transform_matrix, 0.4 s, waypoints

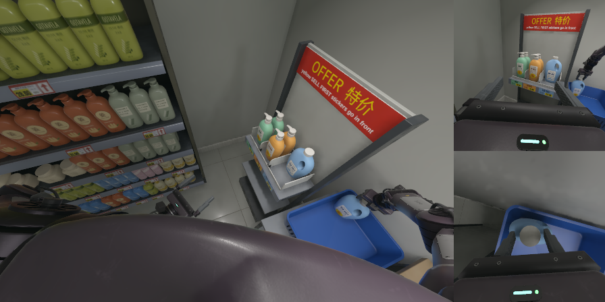R 461 -654 217, 26 -21 -94, -64 -77 0, 60. L 307 151 434, 81 -59 0, -59 -81 0, 110. Base. Camera 123 12 1019, 54 10 -84, 19 -98 0
right matrix: 0.728 -0.636 0.258 0.461 -0.598 -0.772 -0.214 -0.654 0.336 0.001 -0.942 0.217; gripper: 0.060
left matrix: 0.002 -0.587 0.810 0.307 0.000 -0.810 -0.587 0.151 1.000 0.001 -0.002 0.434; gripper: 0.110
base: 0.000 0.000 0.000

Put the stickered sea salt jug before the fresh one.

right matrix: 0.725 -0.636 0.264 0.460 -0.597 -0.772 -0.220 -0.655 0.344 0.002 -0.939 0.218; gripper: 0.020
left matrix: 0.001 -0.587 0.810 0.307 0.001 -0.810 -0.587 0.151 1.000 0.001 -0.001 0.434
